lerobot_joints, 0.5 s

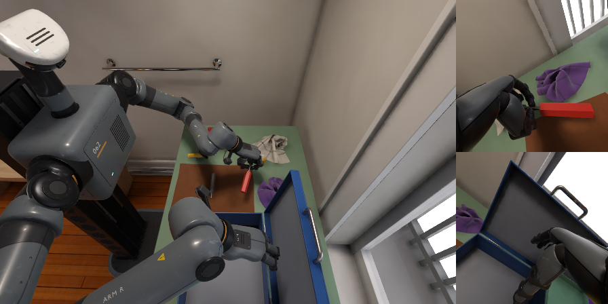R joints 41 92 -27 111 -101 68 -145, 538 -279 259, 0 0 -100, 100 0 0, 96, tips 17 -13 122, 29 106 123, 6 107 125, -18 107 121. L joints 33 35 -47 115 13 -93 72, 563 92 95, 2 -2 -100, -98 -22 -1, 0, tips 15 -37 106, 24 -53 108, 6 -45 63, -14 -42 56. Torso joints 616. Base. Camera 512 -451 825, -4 65 -76, 100 5 -2
{"right_j1.pos": 40.6, "right_j2.pos": 92.0, "right_j3.pos": -27.0, "right_j4.pos": 110.9, "right_j5.pos": -100.8, "right_j6.pos": 67.6, "right_j7.pos": -145.5, "right_grip.pos": 100, "right_thumb_x.pos": 16.8, "right_thumb_y.pos": -12.7, "right_thumb_z.pos": 121.9, "right_index_x.pos": 29.1, "right_index_y.pos": 106.0, "right_index_z.pos": 123.5, "right_middle_x.pos": 5.6, "right_middle_y.pos": 107.0, "right_middle_z.pos": 124.6, "right_ring_x.pos": -18.0, "right_ring_y.pos": 106.8, "right_ring_z.pos": 121.1, "left_j1.pos": 32.7, "left_j2.pos": 35.2, "left_j3.pos": -47.3, "left_j4.pos": 114.9, "left_j5.pos": 13.4, "left_j6.pos": -92.7, "left_j7.pos": 72.4, "left_grip.pos": 0, "left_thumb_x.pos": 15.4, "left_thumb_y.pos": -36.6, "left_thumb_z.pos": 106.3, "left_index_x.pos": 24.5, "left_index_y.pos": -52.6, "left_index_z.pos": 108.0, "left_middle_x.pos": 5.6, "left_middle_y.pos": -45.1, "left_middle_z.pos": 63.4, "left_ring_x.pos": -13.5, "left_ring_y.pos": -42.5, "left_ring_z.pos": 56.2, "t1.pos": 616.1, "forward.pos": 0.0, "left.pos": 0.0, "turn_left.pos": 0.0}

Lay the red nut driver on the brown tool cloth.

{"right_j1.pos": 40.6, "right_j2.pos": 92.0, "right_j3.pos": -27.0, "right_j4.pos": 110.9, "right_j5.pos": -100.9, "right_j6.pos": 67.5, "right_j7.pos": -145.5, "right_grip.pos": 100, "right_thumb_x.pos": 16.8, "right_thumb_y.pos": -12.7, "right_thumb_z.pos": 121.9, "right_index_x.pos": 29.1, "right_index_y.pos": 105.9, "right_index_z.pos": 123.5, "right_middle_x.pos": 5.6, "right_middle_y.pos": 107.0, "right_middle_z.pos": 124.6, "right_ring_x.pos": -18.0, "right_ring_y.pos": 106.8, "right_ring_z.pos": 121.1, "left_j1.pos": 30.1, "left_j2.pos": 37.4, "left_j3.pos": -48.5, "left_j4.pos": 120.0, "left_j5.pos": 12.2, "left_j6.pos": -95.2, "left_j7.pos": 73.6, "left_grip.pos": 0, "left_thumb_x.pos": 18.3, "left_thumb_y.pos": -45.0, "left_thumb_z.pos": 102.2, "left_index_x.pos": 23.5, "left_index_y.pos": -43.9, "left_index_z.pos": 102.6, "left_middle_x.pos": 5.6, "left_middle_y.pos": -44.6, "left_middle_z.pos": 63.7, "left_ring_x.pos": -13.4, "left_ring_y.pos": -42.1, "left_ring_z.pos": 56.4, "t1.pos": 616.4, "forward.pos": 0.0, "left.pos": 0.0, "turn_left.pos": 0.0}
